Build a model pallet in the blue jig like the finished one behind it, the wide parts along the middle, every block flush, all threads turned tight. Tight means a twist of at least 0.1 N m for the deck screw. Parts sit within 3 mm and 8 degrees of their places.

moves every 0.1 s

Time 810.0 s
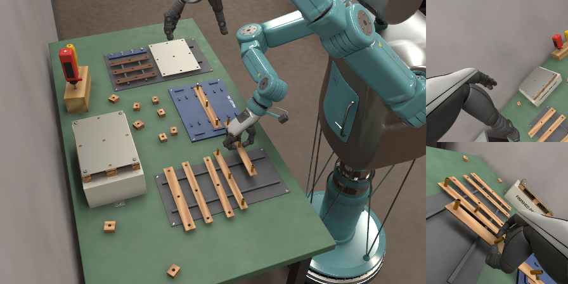C544 R517742497501600496406499466008t518530607i518562608m507544567e531697577 L489620462493600499598507519096t515512623i521394624m504394625e570621463

R474498559497500498500e501494566 Le500500500
R470499557497499499500m500500497e507494564
R466499554497499499500e511492558
R462499552497500498500e514490551
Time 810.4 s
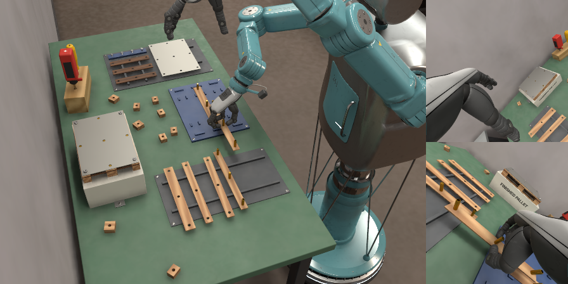C544 R503742521503600491406500466008t518530607i518562608m507544564e533694604 L489619462493600498598507519096t515512623i521394624m504394625e570621463

R458499548497500498500m500501499e514490542
R456500546497500499500e514491534
R456502544497500499500e512492526 Le500500502
R458505541e509494519
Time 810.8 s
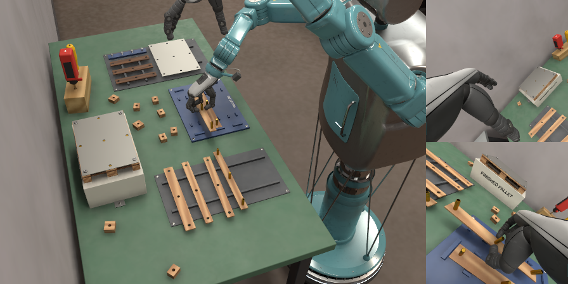C544 R485742540505599487406500465009t518530607i518562608m507545563e539690619 L489620462493600499598507519096t515512623i521394624m504394625e569621462

R465509534498500500500e506498511
R473513526498500500500
R484517516
R493517507
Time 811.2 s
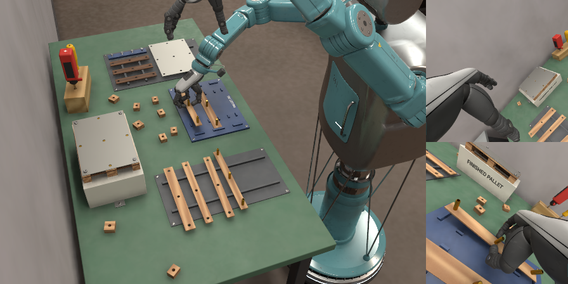C544 R475748549505599485406500465009t518530607i518562608m507545563e541691622 L489620462493600498598507519096t515512623i521394624m504394625e570621463

R498511502
R500504500
hold
hold
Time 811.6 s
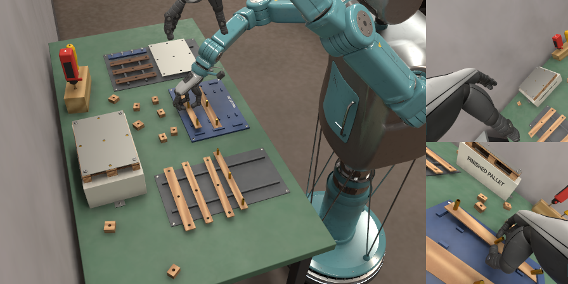C544 R475750550505599485406500465009t518530607i518562608m507545563e541692622 L489620462493600498598507519096t515512623i521394624m504394625e570621463

R500501500504499502500
R500502500508499503500
R500503500507499502500
R500503500
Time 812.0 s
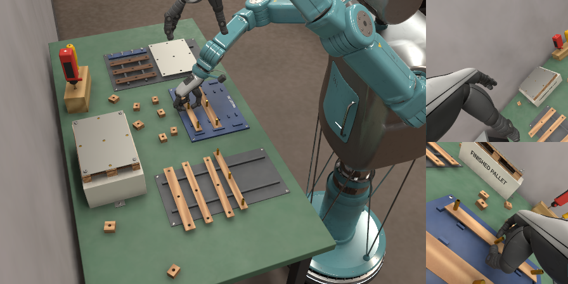C544 R475751550503600493407500464009t518530607i518562608m507545563e540692620 L489620461493600498598507519096t515512623i521394624m504394625e570621463

R500505500
R500506500
hold
hold
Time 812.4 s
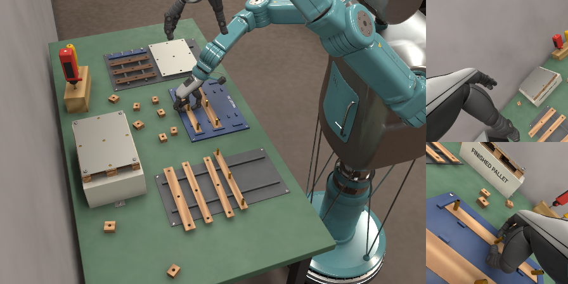C544 R475752550503600493407500464009t518530607i518562608m507545563e540693620 L489620462493600498598507519096t515512623i521394624m504394625e570621463

hold
R500501500t500501499i501497499
R500502500t500499500i500499500
R500502500i500501500
Rt500498500i500502500
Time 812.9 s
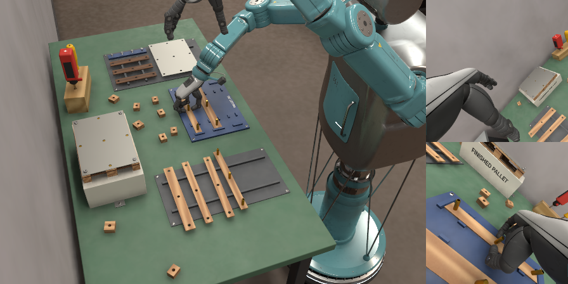C544 R475753550503600493407500464010t518529607i518562608m507545563e540693620 L489620462493600498598507519096t515512623i521394624m504394625e570621463

R501500500t500497500i500503500
R501497499t499497500i499504500
R502488495t499493500i499509500m500499504
R505479487t499495500m500498507
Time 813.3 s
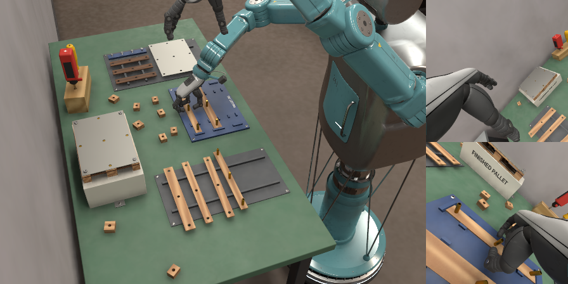C544 R476750549503600493407500464018t517523607i517570608m507544565e540692620 L489620462493600498598507519096t515512623i521394624m504394625e570621463

R512478471i499505499m500499509
R519483456501501501500e487496477
R523489447m500501504 Le500500499
R524492445
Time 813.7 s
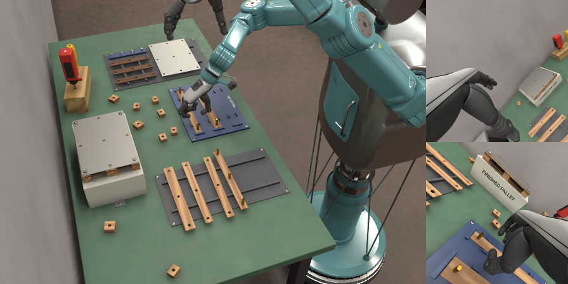C544 R484743530502600494406500465021t517521607i517573607m507544573e535691611 L489620461493600498598507519096t515512623i521394624m504394625e569621462

R524495445502500500500m500500502
R524496444
R524497443502501501500e490501449
R525498444e494500447
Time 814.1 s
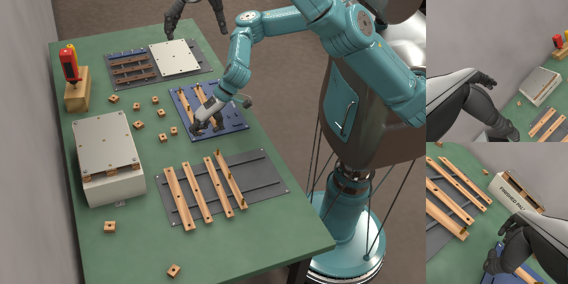C544 R494742506501600497406500466021t517521607i517573607m507543574e530693592 L489620462493600498598507519096t515512623i521394624m504394625e570621463

R525499444502500501500e498500446 Le500500500
R524501444e502502444
R524502445501501500500e507502444
R523504448501501500500e511501447
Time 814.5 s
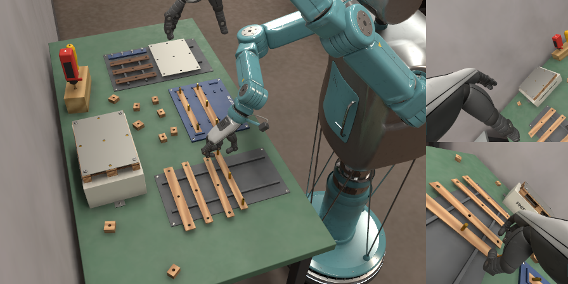C544 R504742483501600499406501466021t517521607i517573607m507543574e531693568 L489620462493600498598507519096t515512623i521394624m504394625e570621462

R520508455
R516511464500500501500
R510515477
R505517488
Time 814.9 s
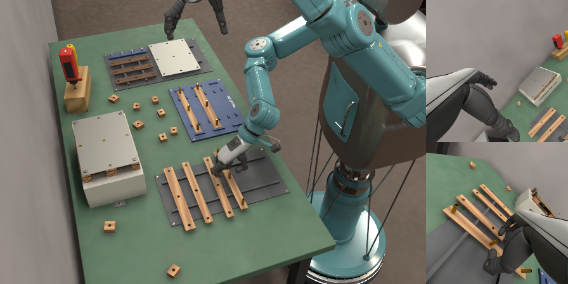C544 R510747469500600500406500467021t517521607i517573607m507543574e536695552 L489620462493600498598507519096t515512623i521394624m504394625e570621463

R502511495500500500500
hold
hold
hold
hold
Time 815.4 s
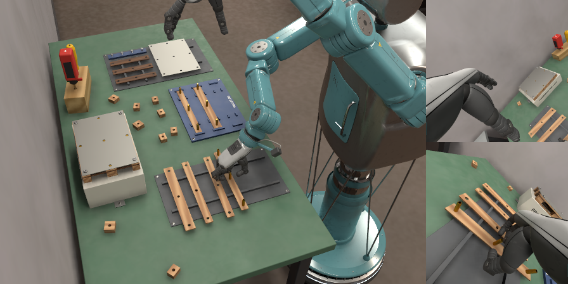C544 R510749469500600500406500467021t517521607i517573607m507543574e537696551 L489620462493600498598507519096t515512623i521394624m504394625e570621463

R499505500t500503499i500497500
R499509500t500505499i500495500
R499508500t500505500
Ri500495500
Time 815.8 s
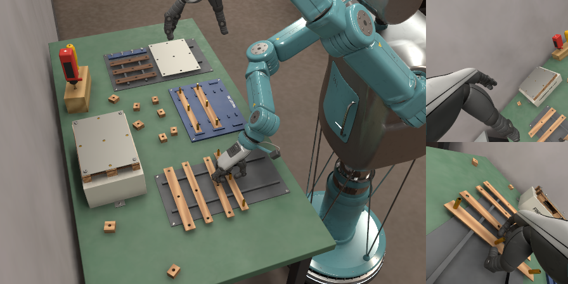C544 R510752469500600500406500467015t517526606i517568607m507543574e538698550 L489620462493600498598507519096t515512623i521394624m504394625e570621463

Ri500495500
Rt500501500
Rt501502500i501495501
Rt501503500
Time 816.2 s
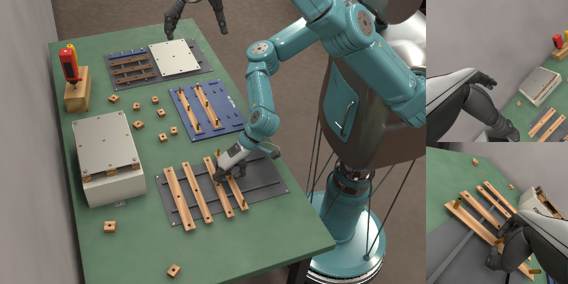C544 R510752469500600500406500467010t517528607i518563608m507543574e538698550 L489620462493600498598507519096t515512623i521394624m504394625e570621463

Rt501504500i501495500
R500500500t500501500i500497500
R500498500t500501499i500498499m500500499
R500494502t500503498i501496498m500500497
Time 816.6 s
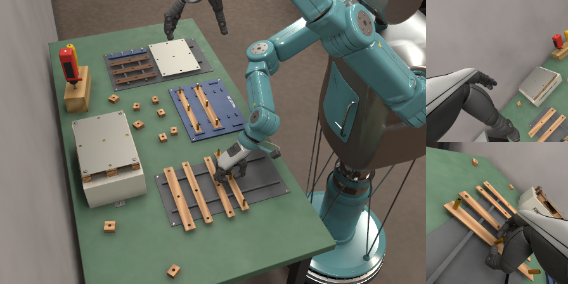C544 R510751469500600500406500467008t518529607i518561609m507543574e538697550 L489620461493600498598507519096t515512623i521394624m504394625e570621463

R500486511
R499481523t500505498i501494497m500500497e487491524
R498482539499500500500i501493497m500500497e483492540
R498487552t500505497m500500497e484496553
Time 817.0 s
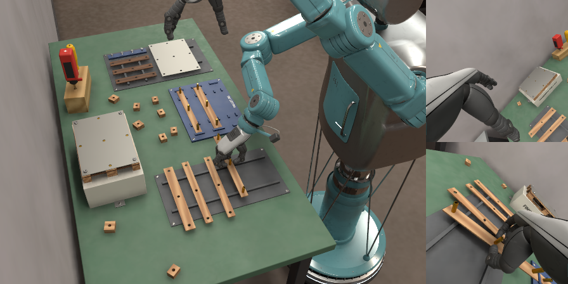C544 R510744481500600499406499467008t518529607i518562609m507543570e533695560 L489620461493600498598507519096t515512623i521394624m504394625e569621462

R498491560499500499500m500500497e488499561
R498494563499500499500e493499564 Le501499503
R498497564499500499500m500500497e499498566
R498499564499500499500e505497566
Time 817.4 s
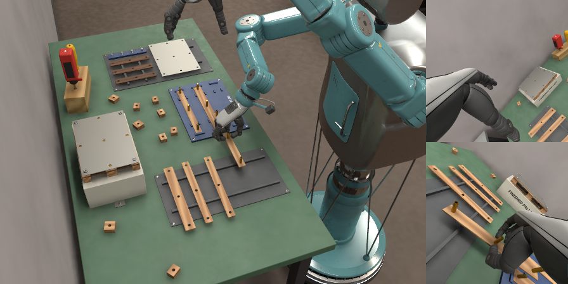C544 R509742507500600497406499466008t518530607i518562609m507544566e530694587 L489620462493600498598507519096t515512623i521394624m504394625e569621462

R498499564499499499500m500500497e512496566
R498499564499499499500e518494566
R499500564499500499500e524491564
R499502563499500499500m500501498e530490561
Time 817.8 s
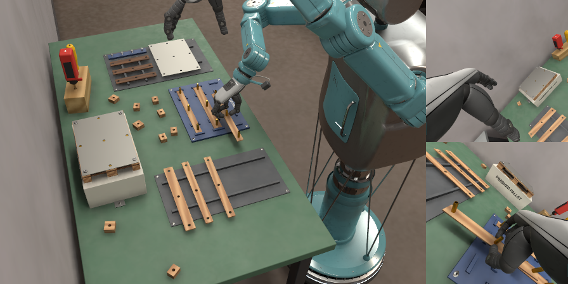C544 R509742534501600495406499466008t518530607i518562609m507544564e537692615 L489619462493600498598507519096t515512623i521394624m504394625e569621462

R498504561499500499500e534489556 Le500500502
R498506557499500499500e536488549
R499509549
R499512538500500499500
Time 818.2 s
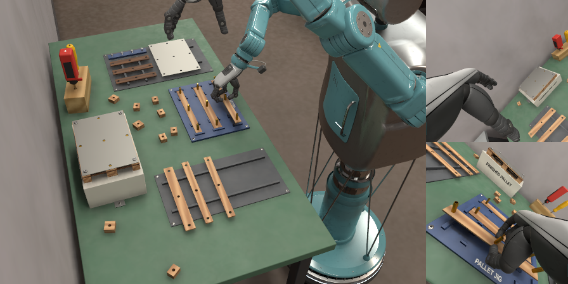C544 R508745557502600493406500466008t518530607i518562609m507545563e552687636 L489619462493600498598507519096t515512623i521394624m504394625e569621462

R499515523
R499515512
R499510505
hold
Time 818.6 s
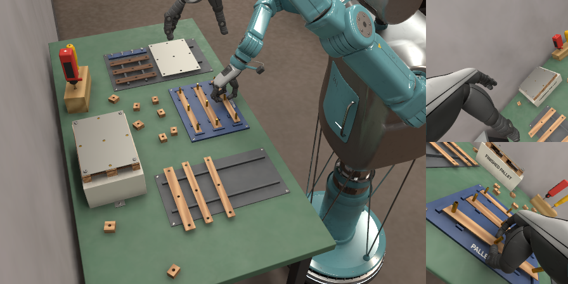C544 R508750561503600493406500466008t518530607i518562609m507545563e557687640 L489620462493600498598507519096t515512623i521394624m504394625e569621462

hold
R500500499
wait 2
R500500500498501500500
R500501500496502499500
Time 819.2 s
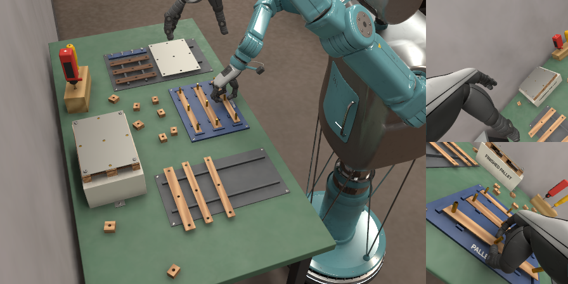C544 R508750561503600492406500466008t518530607i518562609m507545563e557688640 L489620462493600498598507519096t515512623i521394624m504394625e569621462

R500502501
R500503500
R500505500
R500506500
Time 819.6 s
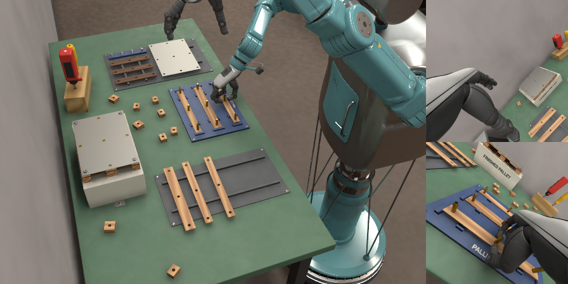C544 R508751561503599490406500467008t518530607i518562609m507545563e557688641 L489620462493600498598507519096t515512623i521394624m504394625e569621462

hold
hold
hold
R500501500t500502499i500496498 L499506497t500495501i500505501m500506500
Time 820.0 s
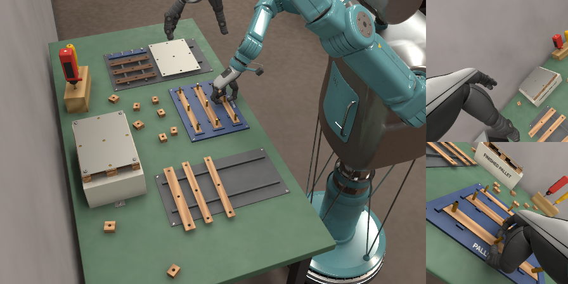C544 R508752561503599490406500467008t518530607i518562609m507545563e557688641 L489620462493600498598507519096t515512623i521394624m504394625e569621462

R500502500t501500500i500499500 L499512494t500489501i500511501m500511500
Rt500499500i500501500 L499516490t500489501i500512501m500512500
Rt500498500i500502500 L500518491t500487500i500512500m500512500
R500501500t500497500i500503500 L500529487500499500500t500488500i500511500m500512500
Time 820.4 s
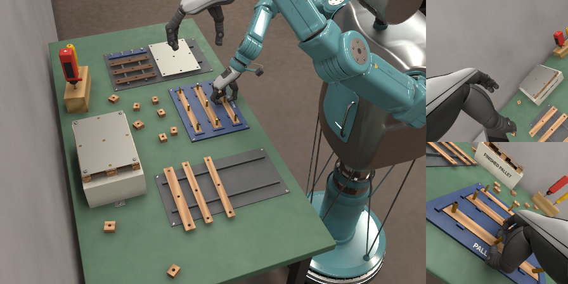C544 R508752561503599490406500467010t518529607i518563609m507545563e557689640 L489625459493600498598507519077t515499624i521408626m504407625e565629447

Rt499494500i499507499m500499503 L499542479t500488500i500511500m500512500e494536453
R500500499t499497499m500499507 L498550474501499499500t500493500i500506500e498540454
R500495498500499500500i499504499m500499509 L499552475501499499500t500489500i500505500m500503500e503540458
R498486492500497500500 L499551476500498500500t500499500i500502500m500502500
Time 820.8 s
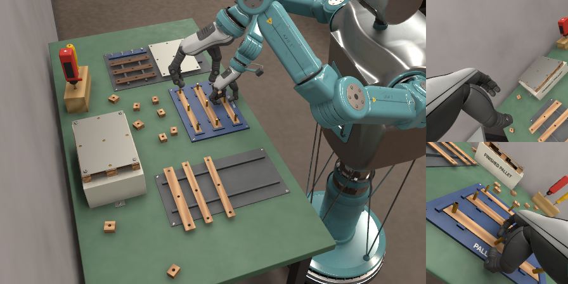C544 R508752561503599490406500467017t517524607i517569608m507543569e557689640 L488645449493600498598507521054t515487624i521418626m504418625e564646428

R495479481500494500500t500501500m500500505 L499552475500498500500t500497500i500504500m500504500
R491477464500488500500i500499500 L498552474t500489498i500509499m500506499
R488479452500483500500e468496470 L498551475500499500500t500499500i500502500m500502500
R487481448500481500500 L498547478500498500500t500492499i500505499m500503499
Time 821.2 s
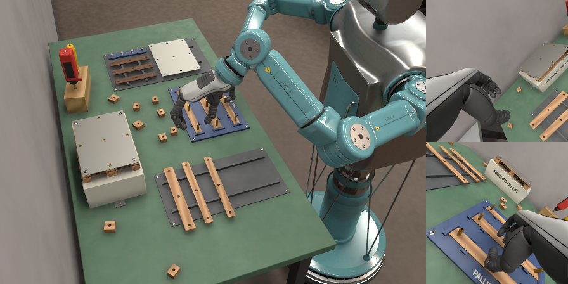C544 R504743547505599491412500452015t517525607i517569608m507543574e548687633 L488667438493600498597507523041t515479624i521425625m504423625e567662416

R488484451500482500500 L499542482t500505500i500497500m500499500
R490487458500486500500 L500535487t500504500
R493490468499491500500 L500527491
R496495483 L500515495
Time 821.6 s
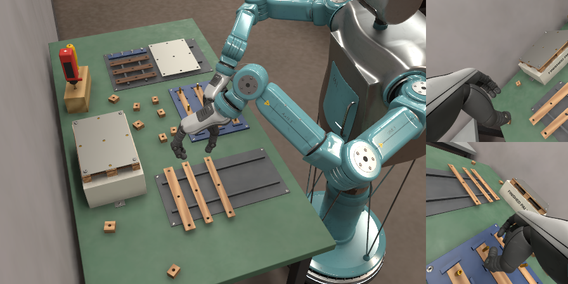C544 R500737530507599492424500435015t517525607i517568608m507543574e538686619 L487682432493600498597507524046t515483624i521423625m504422625e571671410

hold
R500500500500500501500 L500499500
hold
hold
